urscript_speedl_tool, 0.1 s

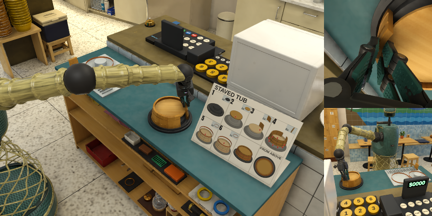R 119 950 1247, 10 94 33, -99 13 -7, 10. Camera 1052, 0 62 78, 100 0 0

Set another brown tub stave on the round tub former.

speedl(in_tool([0.000, 0.000, 0.000, -0.04, -0.02, -0.08]), a=5)
rq_move(210)
